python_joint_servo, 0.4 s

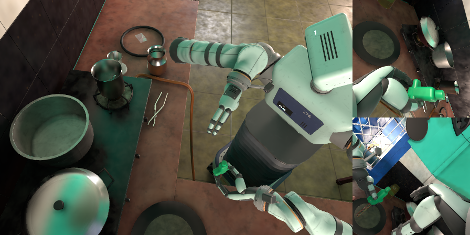R joints 99 60 -30 130 100 -119 108, 487 -85 365, 44 19 -88, 85 23 47, 75, tips 13 -5 104, 18 83 105, 4 83 106. L joints 95 68 -63 110 123 -39 125, 535 4 278, -18 -98 0, -65 11 75, 26, tips 12 -18 104, 17 -55 105, 4 -58 105. Torso joints 139. Camera 796 78 934, -34 -38 -86, -79 61 4
right.servo_j([1.735, 1.040, -0.527, 2.277, 1.749, -2.085, 1.887])
right.gripper.move(0.075)
right.move_thumb(0.013, -0.005, 0.104)
right.move_index(0.018, 0.083, 0.105)
right.move_middle(0.004, 0.083, 0.106)
left.servo_j([1.660, 1.191, -1.097, 1.926, 2.152, -0.681, 2.185])
left.gripper.move(0.026)
left.move_thumb(0.012, -0.018, 0.104)
left.move_index(0.017, -0.055, 0.105)
left.move_middle(0.004, -0.058, 0.105)
torso.move(0.139)

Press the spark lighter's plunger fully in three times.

right.servo_j([1.659, 0.777, -0.541, 2.189, 1.379, -1.929, 1.782])
right.move_thumb(0.013, -0.004, 0.104)
right.move_middle(0.003, 0.083, 0.105)
left.servo_j([1.661, 1.190, -1.098, 1.928, 2.151, -0.681, 2.185])
left.gripper.move(0.012)
left.move_thumb(0.014, -0.037, 0.099)
left.move_index(0.017, -0.044, 0.102)
left.move_middle(0.004, -0.050, 0.103)
